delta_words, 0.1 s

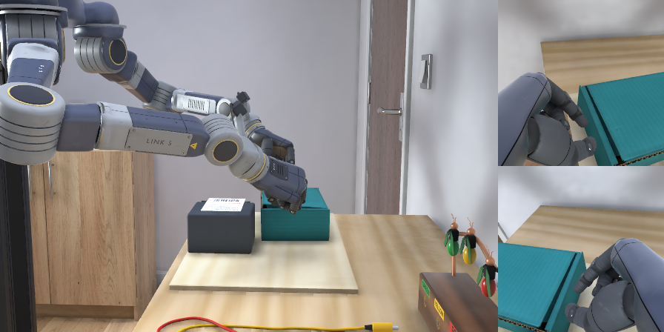R 66 249 1120, 1 71 71, 100 0 -1, 6, tips 15 32 124, 16 61 125, 6 44 74, -10 40 66, -22 39 59. L 71 248 1392, -1 76 -65, -100 0 2, 5, tips 15 -33 124, 15 -61 125, 7 -44 74, -9 -40 66, -21 -39 59. Base. Camera 347, 0 16 99, 100 0 0

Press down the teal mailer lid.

R up 3 away 9 ccw 1 close 1t500500500i500500500m500500500r500500500l500499500 L left 6 up 4 near 5 tipaway 1 ccw 1 tipleft 2 open 6t500504500i499496500m500500500l500500500 B500500500
